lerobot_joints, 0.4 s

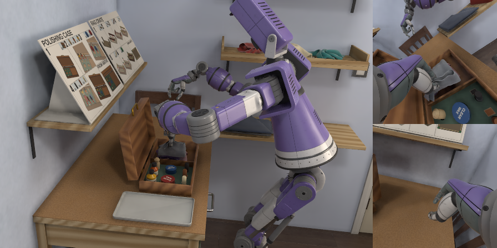R joints 58 31 -6 80 62 -70 -4, 620 -249 176, 7 45 -89, 97 19 17, 15, tips 15 26 124, 15 68 125, 6 44 75, -10 40 66. L joints 86 66 -80 110 99 -48 -39, 434 177 122, 0 -3 -100, -29 96 -3, 0, tips 15 -40 123, 18 -54 124, 7 -45 63, -10 -43 56. Torso joints 464. Base. Camera -147 1474 826, 34 -85 -39, -92 -39 5
{"right_j1.pos": 58.1, "right_j2.pos": 31.1, "right_j3.pos": -5.9, "right_j4.pos": 79.6, "right_j5.pos": 61.6, "right_j6.pos": -70.5, "right_j7.pos": -3.5, "right_grip.pos": 16, "right_thumb_x.pos": 14.7, "right_thumb_y.pos": 25.6, "right_thumb_z.pos": 124.4, "right_index_x.pos": 15.5, "right_index_y.pos": 67.8, "right_index_z.pos": 125.2, "right_middle_x.pos": 6.5, "right_middle_y.pos": 43.7, "right_middle_z.pos": 74.5, "right_ring_x.pos": -9.9, "right_ring_y.pos": 40.1, "right_ring_z.pos": 66.0, "left_j1.pos": 86.0, "left_j2.pos": 65.6, "left_j3.pos": -79.9, "left_j4.pos": 109.8, "left_j5.pos": 99.2, "left_j6.pos": -48.4, "left_j7.pos": -39.4, "left_grip.pos": 0, "left_thumb_x.pos": 14.7, "left_thumb_y.pos": -40.1, "left_thumb_z.pos": 122.8, "left_index_x.pos": 17.8, "left_index_y.pos": -53.5, "left_index_z.pos": 124.0, "left_middle_x.pos": 6.6, "left_middle_y.pos": -45.1, "left_middle_z.pos": 62.6, "left_ring_x.pos": -10.1, "left_ring_y.pos": -42.9, "left_ring_z.pos": 55.7, "t1.pos": 463.7, "forward.pos": 0.0, "left.pos": 0.0, "turn_left.pos": 0.0}

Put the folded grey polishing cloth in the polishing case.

{"right_j1.pos": 58.1, "right_j2.pos": 31.1, "right_j3.pos": -5.8, "right_j4.pos": 79.6, "right_j5.pos": 61.6, "right_j6.pos": -70.5, "right_j7.pos": -3.6, "right_grip.pos": 16, "right_thumb_x.pos": 14.8, "right_thumb_y.pos": 25.4, "right_thumb_z.pos": 124.4, "right_index_x.pos": 15.4, "right_index_y.pos": 68.0, "right_index_z.pos": 125.2, "right_middle_x.pos": 5.7, "right_middle_y.pos": 43.5, "right_middle_z.pos": 74.3, "right_ring_x.pos": -9.9, "right_ring_y.pos": 40.4, "right_ring_z.pos": 65.6, "left_j1.pos": 91.3, "left_j2.pos": 56.4, "left_j3.pos": -82.3, "left_j4.pos": 109.1, "left_j5.pos": 88.2, "left_j6.pos": -56.8, "left_j7.pos": -24.5, "left_grip.pos": 0, "left_thumb_x.pos": 16.8, "left_thumb_y.pos": -55.5, "left_thumb_z.pos": 116.7, "left_index_x.pos": 19.5, "left_index_y.pos": -38.4, "left_index_z.pos": 117.1, "left_middle_x.pos": 6.6, "left_middle_y.pos": -44.8, "left_middle_z.pos": 63.2, "left_ring_x.pos": -10.1, "left_ring_y.pos": -42.1, "left_ring_z.pos": 56.4, "t1.pos": 463.7, "forward.pos": 0.0, "left.pos": -0.1, "turn_left.pos": 0.0}
